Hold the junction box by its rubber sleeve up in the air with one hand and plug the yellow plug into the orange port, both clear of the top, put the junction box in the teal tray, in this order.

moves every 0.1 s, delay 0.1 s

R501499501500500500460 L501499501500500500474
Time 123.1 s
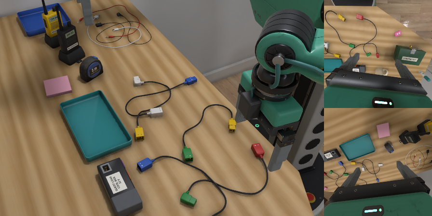C544 R451616458499600500468500595110e479574545 L544625356499600500532500405110e630584324

R506502500499498501460 L497501502499497501500
R514507497499496502460 L492505502499494502500
R524513493498493504460 L485509502498489503500
R533518490497490506469 L479513501497485505500
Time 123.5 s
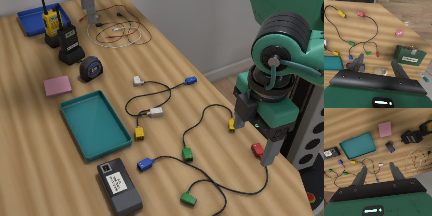C544 R454618457497600499464500593058e479575546 L541627356498600499538500407084e629584324

R540522487496487507500 L474516502496481506500
R545525486496486508500 L470519502495478507500
R546525485495486507500e498508497 L468521502494476507500
R547526484494486507500e498508494 L467522502494475507500
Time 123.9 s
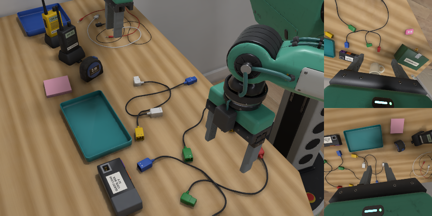C544 R471628451487599492448500585037e478579547 L530635356491599491563499422084e622581324

R547525484494486507500e498508490 L467521501493475507500
R547525484494485506500 L467521501492475506500e456486507
R548525484494485506500 L467522501492475505500e451486510
R547525484493486506500 L468521501492476505500
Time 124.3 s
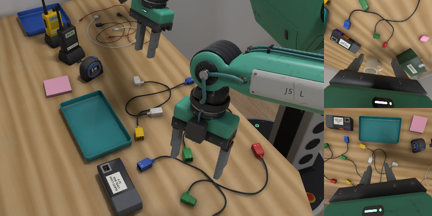C544 R491639443480596481431500572037e477582544 L516644356489597477587498450084e606575326

R548524484493486506500 L468521501491475504500
R548524484493485505500 L469521501491475503500
R548524484492485504500 L470521502491476502500
R548525483492486504500 L471520502490476501500e444503525
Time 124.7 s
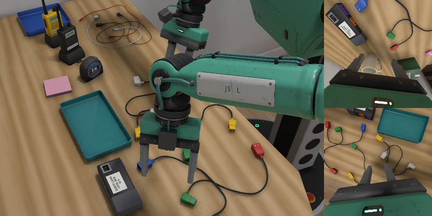C544 R511650436478592467417500556037e477588534 L502654356495593462599499485084e584573332

R548524484492486504500 L472519502491477500500e447504527
R549524483491485504500 L474518502492478500500
R546523485492486503500 L478516502493481500500
R543521486493488503500e506524473 L481514502493483499500
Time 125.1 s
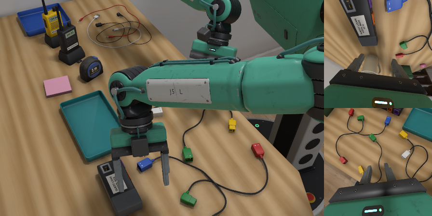C544 R531661428481586452407500537037e478597521 L490663356510587452598498518084e562575342

R537517488493490502500e507521477 L483511502494486499500
R532514490494491502500e506518481 L485510503495488499500
R524512493496493501500e505517487 L489508503496490500500
R517507495497495501500e504510491 L492504502497493500500
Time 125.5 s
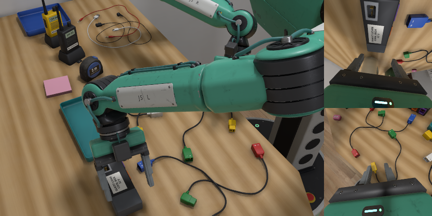C544 R546668423486580442403500523037e481607510 L483668356522583449592499538084e549581351

R511504498498496500500 L496503501498496500500
R506502499499498500500 L498501501499498500500
hold
hold
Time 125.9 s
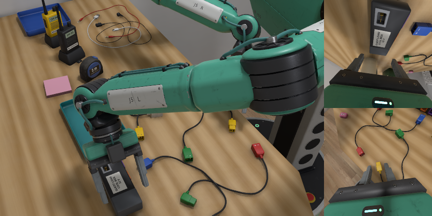C544 R550670421488579440402500519037e482610507 L481669357525582448590500544084e545583354

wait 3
R501498502 L501497502
hold
R501499502
hold
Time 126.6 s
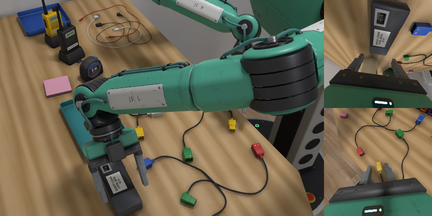C544 R550670422488579440402500519037e482610507 L481669357525582448590500544084e545583354

L501499501
R501501501499499500500 L501501500
R500509501499497500500 L502508497
R499517500500496500500 L503517495
R498521500500497500500 L503522496e498521498
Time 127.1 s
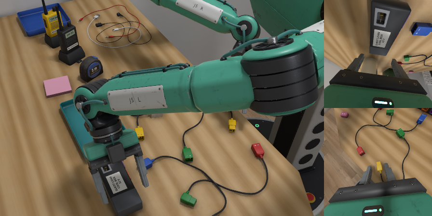C544 R550671422490579439401500517037e482611508 L481670356525582448590500544084e545583354

R499521500500498500500 L502523499e498525498
R501516501 L501518501e499520499
R501511501 L501512501
R501506501 L501505501
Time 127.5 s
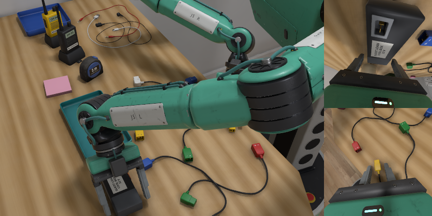C544 R549680421492579439401500514037e483616509 L482680355525582448590500544084e545591353

hold
hold
R501499501500500500463 L500499501500500500460
L500499501500500500460
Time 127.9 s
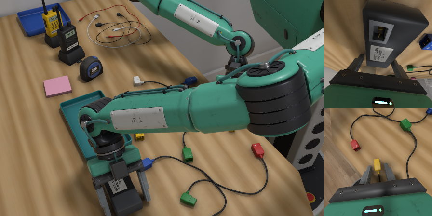C544 R549682421492579439401500514037e483618509 L482681355525582448590500543084e545593353

L501499501500500500460
L501499501500500500490
L501499501500500500490
L501499501500500500490
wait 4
R500487501e498488500 L501488501
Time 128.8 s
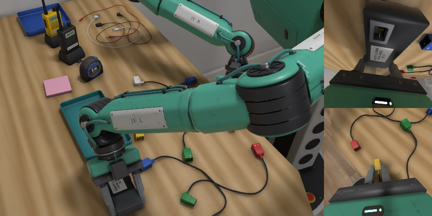C544 R549682421492579439401500514019e483618509 L482681355525582448590500543061e545593353

R500475501499500499500e496480502 L501476502501500501500
R497462500498502495500e494477510 L502464506505499503500
R493456498496505490500e491483522 L505460512510497505500
R487458495493509482500e491495534 L507467519517494508500
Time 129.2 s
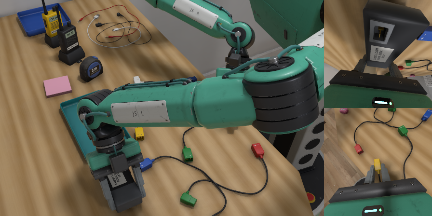C544 R548673421493578438401503515019e481611510 L482674355524584451590500544061e548588351

R481466493491513476500 L509480525523492511500
R478475491490514473500 L510491527527492513500
R478479490489514472500 L510496528528492513500e537512473
R478481491489514472500 L511498528528492513500e536514476
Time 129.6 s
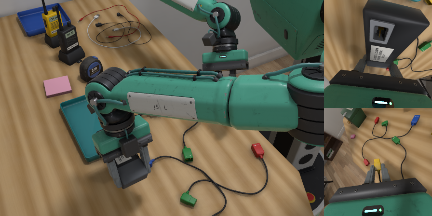C544 R541658418506571430411535528019e478613526 L486664365514597480585499552061e561586341

R477481491489514472500 L510497529528491513500e539517477
R477481491489514472500 L510496529527491513500e537521480
R476481491489514472500 L509495528528491514500e539521482
R477481492489514473500 L509495527528492514500
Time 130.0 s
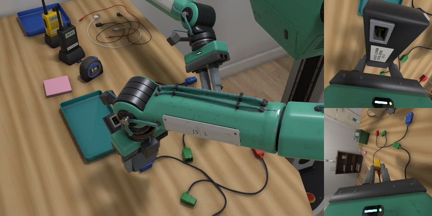C544 R531650414517555418441572536019e480626540 L490664376495598519579492560061e577592331

R476481492489514473500e513533516 L509495527528492513500
R476480492490514473500e515531512 L509493527527492513500
R477481493490513474500e516532507 L508493525525492513500
R479484494491512477500e516533503 L508494521522493511500
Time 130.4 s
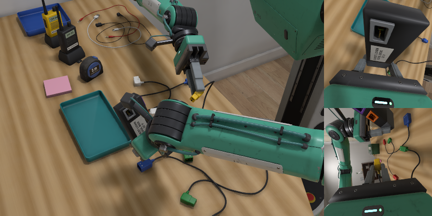C544 R521642410517535408481593532019e484639547 L493662387473581553575483564061e593600325

R481486494492510481500e515529500 L507494517519494509500
R486490495494508486500e512521497 L505495513515496507500
R488494495496506490500e509515496 L503496509510497505500
R490497495498503494500 L502497506506498503500
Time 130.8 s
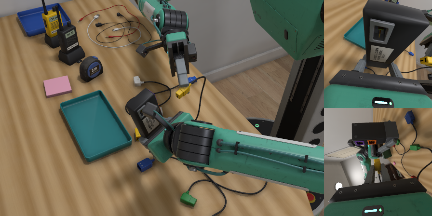C544 R513637407511521403512597522019e490651548 L496660394459559569572475565061e603607324

R492499495 L502498504
R495500496499501499500 L501499502501500501500
R496500497
R497500498
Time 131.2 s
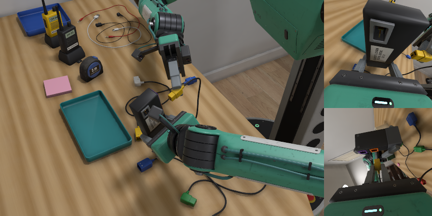C544 R509637404509518402519596519019e491652546 L496659395456554572572473564061e605609324

hold
R500500500
hold
hold
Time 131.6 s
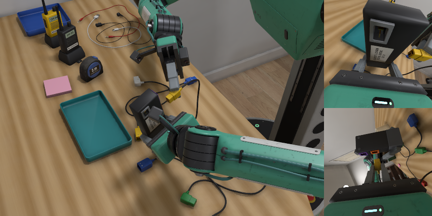C544 R508637403509518402519596519019e491653545 L496659395456554572572473564061e605609324

hold
R496499501501500500500
R492499499
R491500497
R493501495 L501498501
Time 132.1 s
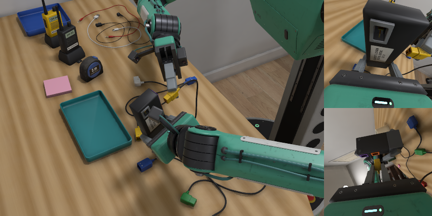C544 R506637403509519402519596520019e490651545 L496659395456554572572473564061e605609324

R494501495
R496501497
R496501498
R497501498 L501499502499500501500
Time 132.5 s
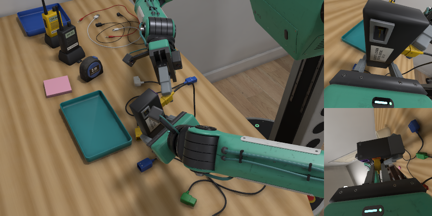C544 R503638400509519402519596520019e489649544 L496659395456554572572473564061e605609324

R497501498
L502498503499501501500
hold
hold
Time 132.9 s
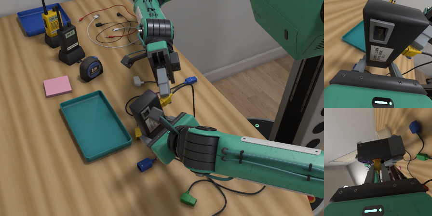C544 R502638400509518402519596520019e489648543 L496659395456554572572473565061e605609324

R497500499501501501500 L502498503498501502500
R495501497 L502498504497501503500
R494502496 L503498505497502504500
R493502496500502500500 L505498506496503505500
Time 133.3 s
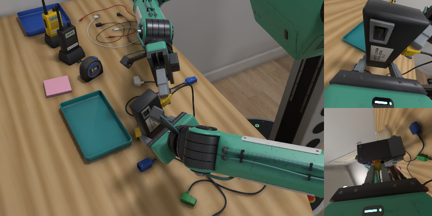C544 R502638399509519402518596520019e488648543 L496659395455554571572475565061e606609324

R491503495 L506498507495503506500
R490503494501503501500 L507497508495504506500
L507497508
R491503496
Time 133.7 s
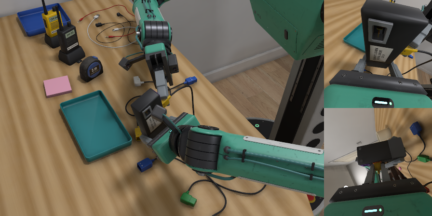C544 R501639398510518402519596520019e488647542 L496659395454554570573478565061e606609323

hold
hold
R494502499 L504498507497503503500
R496501500501502501500 L501499505499502501500
R499500501501500500500 L500499502500501499500
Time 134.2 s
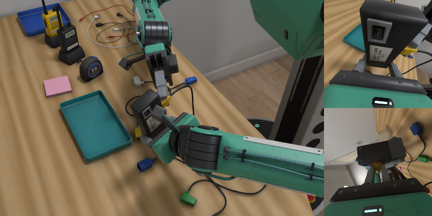C544 R501639398509518402519596520019e488648542 L496659395454554571573477565061e606609324

R502499502 L499499500501500498500
R503499503
Re497494501 L500498499500499499500
L500498499
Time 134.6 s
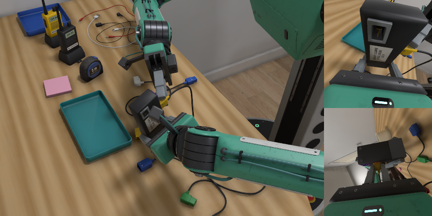C544 R501639398508519402519596520019e489648542 L496660395455554572573476564061e605610324

hold
R503499502500499500519
R502499502 L500499500500500500500
R501499503
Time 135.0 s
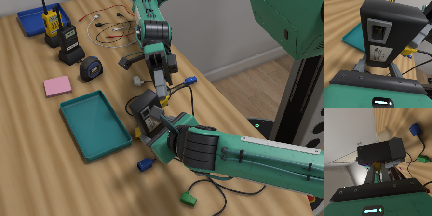C544 R501639398509518402519596520022e488647543 L496660395455554571572476564061e605609324

R499497512500500501500 L501498502499500501500
R499495523
R498492532
R497490533 L500499502499500499500
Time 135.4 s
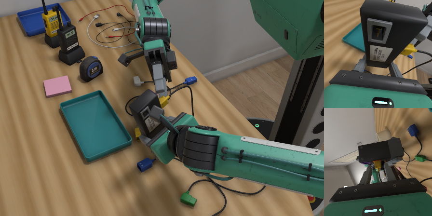C544 R500638403509518402518596520038e488646547 L496660395455554571573476565061e605609324

R497488529500500500500 L496501503495502497500
R497487523 L491503506489503494500
R496488518 L485506508483504490500
R497489513e496485512 L480508510478505487500
